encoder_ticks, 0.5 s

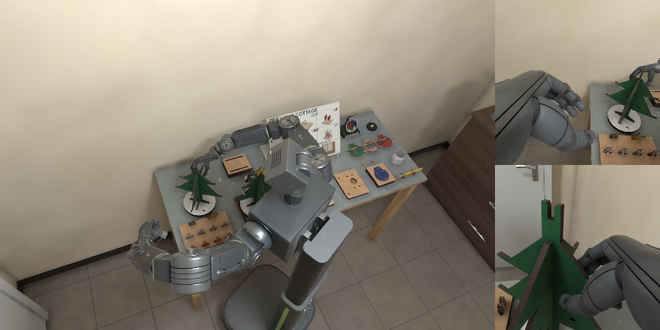R joints 69 39 -93 85 107 -25 3, 549 -41 1007, -23 51 -83, 85 52 9, 26, tips 13 20 105, 17 59 106, 4 59 105, -10 59 102, -23 60 92. L joints 5 140 -40 127 36 34 113, 372 314 1219, -6 -64 -76, -100 9 0, 27, tips 13 -20 105, 18 -59 106, 4 -59 105, -10 -59 102, -23 -61 92. Torso joints 867. Base. Camera -203 614 2436, 35 -48 -80, -76 -65 5
2830,2492,992,3017,3271,1765,2084,26,13,20,105,17,59,106,4,59,105,-10,59,102,-23,60,92,2101,3636,1598,3498,2454,2436,3329,27,13,-20,105,18,-59,106,4,-59,105,-10,-59,102,-23,-61,92,867,0,0,2048

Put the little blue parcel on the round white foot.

2926,2663,993,3168,3259,1735,2228,26,13,20,105,17,59,106,4,59,105,-10,59,102,-24,60,92,2102,3635,1597,3499,2454,2435,3328,27,13,-20,105,18,-59,105,4,-59,105,-10,-59,102,-23,-61,92,868,0,0,2048
